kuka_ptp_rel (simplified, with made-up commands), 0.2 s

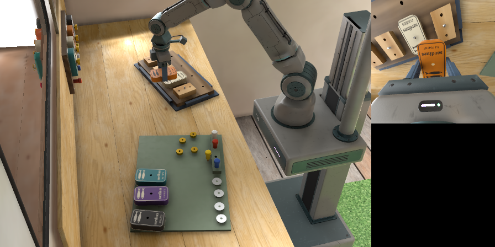R joints 34 32 -2 96 2 52 -39, 505 -309 113, 0 1 -100, -3 100 1, 59. Torso joints 488. Base. Camera 767 1180 1174, -17 -73 -66, -97 24 -1

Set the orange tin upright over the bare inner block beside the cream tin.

PTP_REL {A1 5.26, A2 1.98, A3 0.85, A4 -3.53, A5 -0.57, A6 1.40, A7 -9.39}
GRIP(57.1)
